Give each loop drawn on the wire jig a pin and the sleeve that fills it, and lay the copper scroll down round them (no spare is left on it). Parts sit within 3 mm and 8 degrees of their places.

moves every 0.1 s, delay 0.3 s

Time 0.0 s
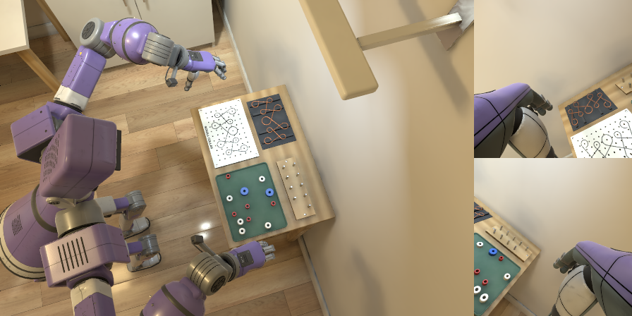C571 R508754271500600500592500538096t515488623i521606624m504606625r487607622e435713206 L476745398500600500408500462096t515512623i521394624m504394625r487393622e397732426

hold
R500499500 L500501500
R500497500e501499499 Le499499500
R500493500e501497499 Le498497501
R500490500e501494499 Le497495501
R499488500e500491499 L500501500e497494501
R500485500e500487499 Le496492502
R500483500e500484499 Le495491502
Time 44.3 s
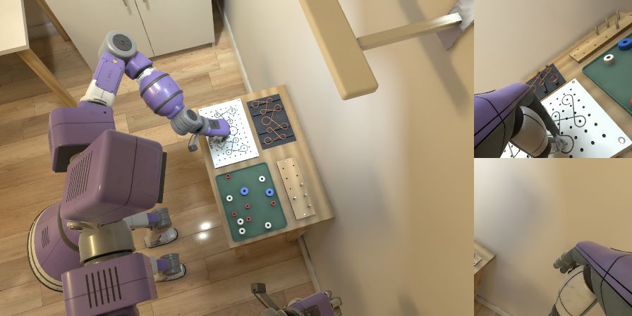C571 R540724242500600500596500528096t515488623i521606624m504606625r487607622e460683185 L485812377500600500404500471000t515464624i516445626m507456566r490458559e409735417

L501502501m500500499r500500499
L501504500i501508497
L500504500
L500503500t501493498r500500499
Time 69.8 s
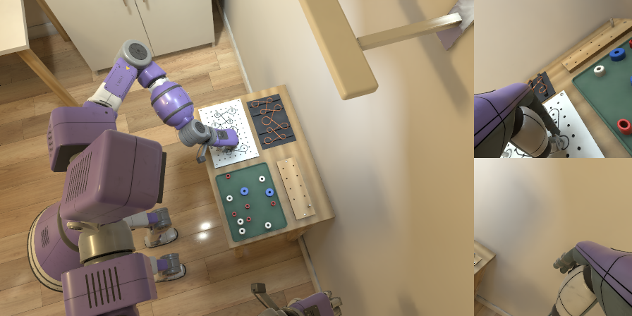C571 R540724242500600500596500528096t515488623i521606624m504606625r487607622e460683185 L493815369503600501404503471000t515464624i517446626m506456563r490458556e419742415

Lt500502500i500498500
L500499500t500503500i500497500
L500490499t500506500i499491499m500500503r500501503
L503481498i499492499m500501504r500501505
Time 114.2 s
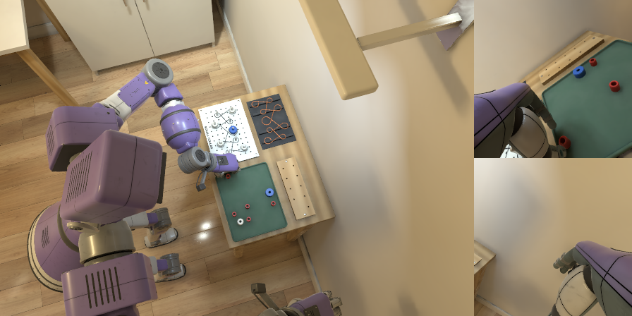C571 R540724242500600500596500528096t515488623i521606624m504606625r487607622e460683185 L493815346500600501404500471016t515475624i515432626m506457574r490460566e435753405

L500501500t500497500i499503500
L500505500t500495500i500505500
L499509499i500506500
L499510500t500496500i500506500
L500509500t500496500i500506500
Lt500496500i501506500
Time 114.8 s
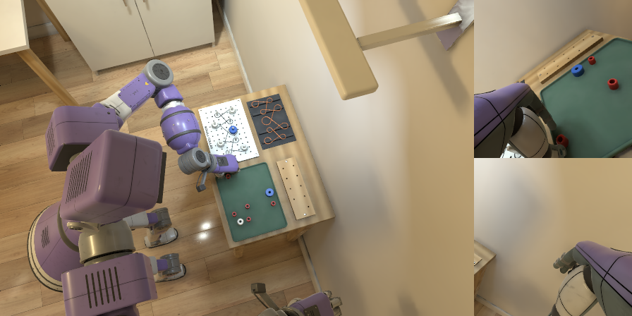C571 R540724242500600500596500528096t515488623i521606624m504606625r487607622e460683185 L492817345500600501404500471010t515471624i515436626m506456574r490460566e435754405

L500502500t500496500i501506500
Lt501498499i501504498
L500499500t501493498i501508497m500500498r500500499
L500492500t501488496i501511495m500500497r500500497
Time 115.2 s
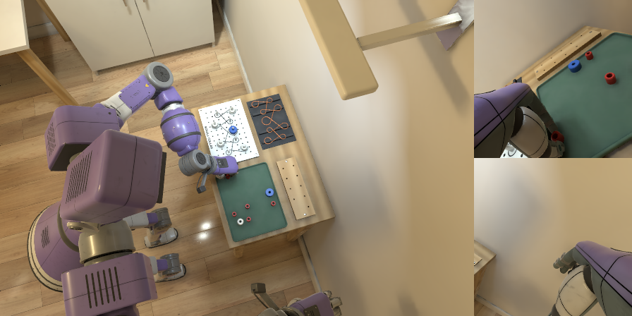C571 R540724242500600500596500528096t515488623i521606624m504606625r487607622e460683185 L492819345500600501404500471005t515469625i516441626m506456574r490460566e434755404

L500483502m500500497
L498474509t501488496i502511496m500500497r500500497
L497470520m500500497r500500497e487476517
L494478535i502511497m500500497e474472522
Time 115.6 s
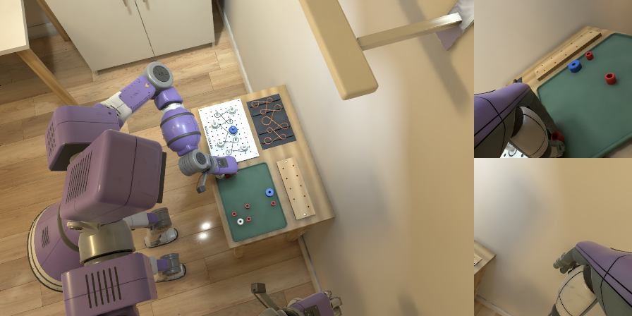C571 R540724242500600500596500528096t515488623i521606624m504606625r487607622e460683185 L492817345500600501404500471004t515468624i516442625m506456572r490460564e434754405

L492491547m500500497r500500497e460472524
L491499551e456475519
L491500552t501489497m500500497r500499497
L491501552
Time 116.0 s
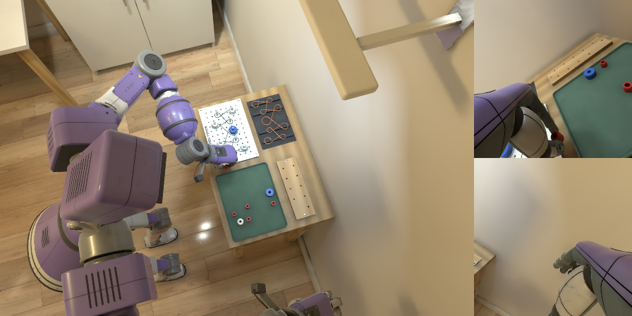C571 R540724242500600500596500528096t515488623i521606624m504606625r487607622e460683185 L490807356500600501404500471004t515468624i516442626m507456568r490460560e424743413

L491500551m500500497r500499498
L491500553
L491500552t502489497m500499498r500499499
L491500550
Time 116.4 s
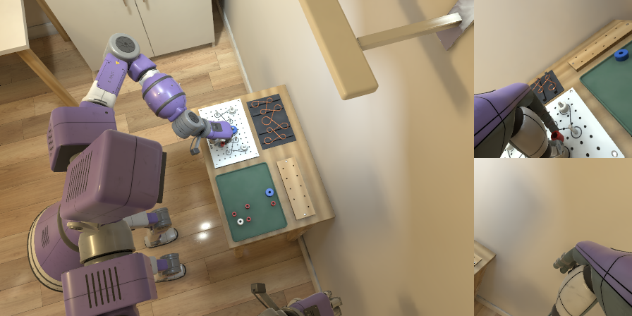C571 R540724242500600500596500528096t515488623i521606624m504606625r487607622e460683185 L487807378500600500404500471004t515468624i516442626m507456565r490459557e406734418

L492501547
L494504534
L497507520
L499506508
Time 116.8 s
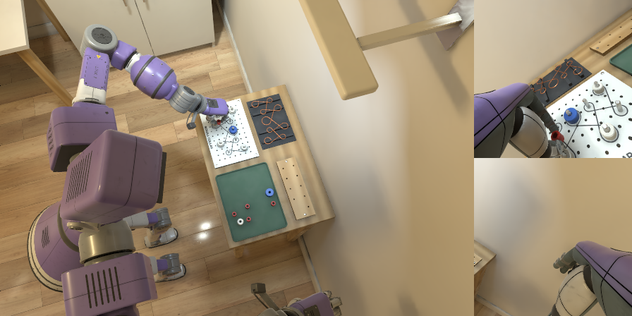C571 R540724242500600500596500528096t515488623i521606624m504606625r487607622e460683185 L482807399500600500404500471004t515468624i516442626m507455563r490458556e394727418

hold
hold
hold
L500504500
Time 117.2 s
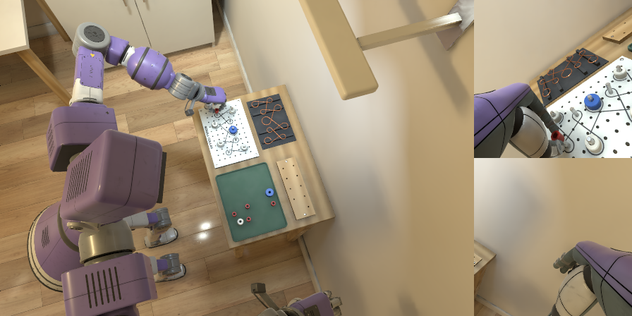C571 R540724242500600500596500528096t515488623i521606624m504606625r487607622e460683185 L481809407500600500404500471004t516468624i516442626m507455563r490458556e393727418

L500507500
L500511500
L500513499
L500514500
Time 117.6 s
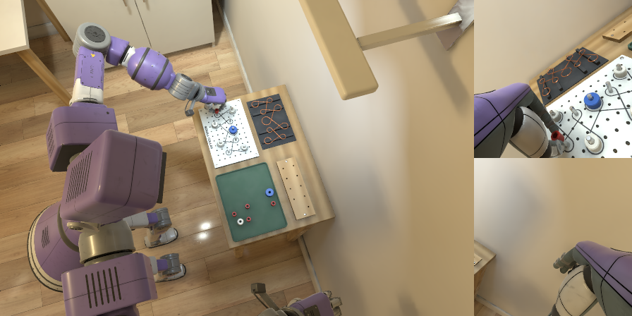C571 R540724242500600500596500528096t515488623i521606624m504606625r487607622e460683185 L481811407500600500404500471004t516468624i516442626m507455563r490458556e393727418

L499514500
hold
hold
L500500500
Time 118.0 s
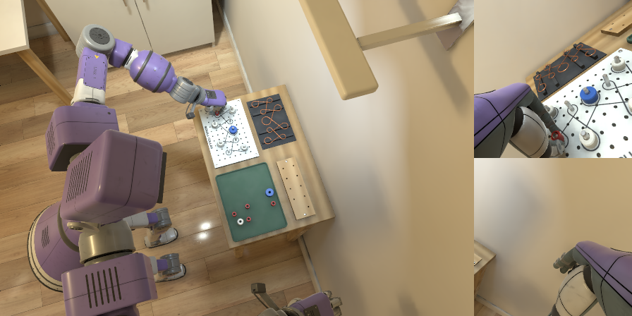C571 R540724242500600500596500528096t515488623i521606624m504606625r487607622e460683185 L481817407500600500404500471004t516468624i516442626m507455563r490458556e396729418

hold
Lt501491498i501510497r500499500
L500501500t500496499i500504499
Lt500501500i500499500r500501500
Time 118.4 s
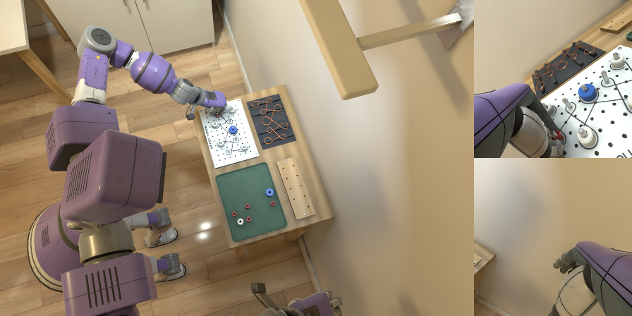C571 R540724242500600500596500528096t515488623i521606624m504606625r487607622e460683185 L481817407500600501404500471004t516468624i516442626m507455563r490458556e396730418

Lr500501500
Lt500502500i500498500
Lt500502500i500498500
Lt500504500i499495500m500500501
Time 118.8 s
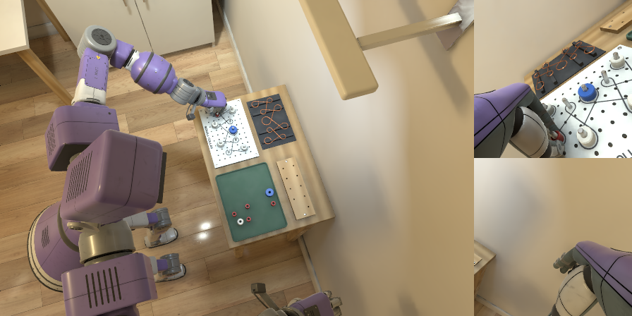C571 R540724242500600500596500528096t515488623i521606624m504606625r487607622e460683185 L481817407500600501404500471007t515469624i516440626m507455563r490458556e396730418

L500491500t500506500i499492499m500499503r500501505
L500480498t500504500m500501506
L505478484t500501500m500503506r500501505
L511483465m500502506r500501505
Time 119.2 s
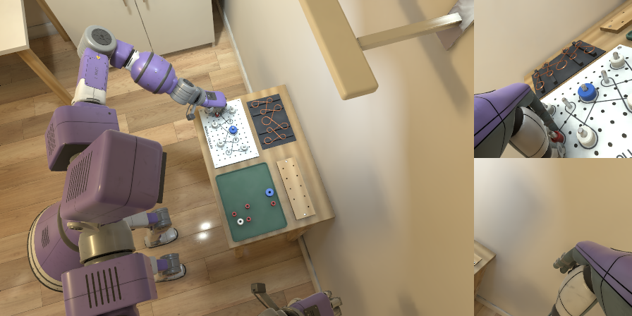C571 R540724242500600500596500528096t515488623i521606624m504606625r487607622e460683185 L481816407500600500404500471013t515473624i515436626m507455564r490458557e395729418

L516491452m500500505r500501505e525510501
L517496447
L518499446
L517501445m499500501
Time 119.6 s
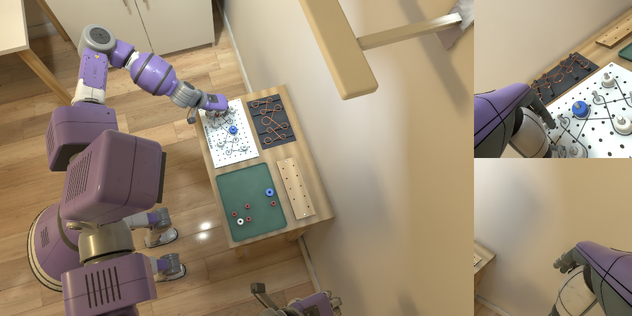C571 R540724242500600500596500528096t515488623i521606624m504606625r487607622e460683185 L486809392500600501404500471015t515474624i515431625m507457572r490460565e399730418

L517500445e545522490
L517500445e547522486
L517500445e549522481
L517501446e549522476
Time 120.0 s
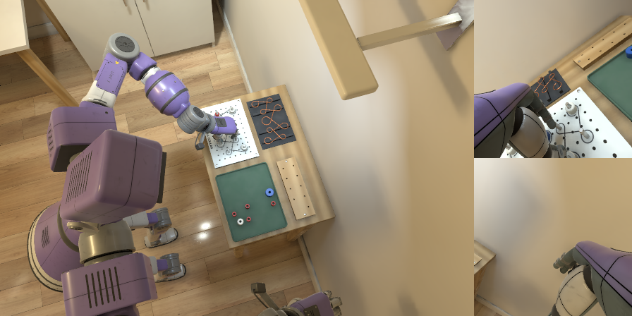C571 R540724242500600500596500528096t515488623i521606624m504606625r487607622e460683185 L492809372500600500404500471015t515474624i515431625m506456574r490460566e417739416

L518500445
L517500446
L517500445e544518463
L517500446e542514460
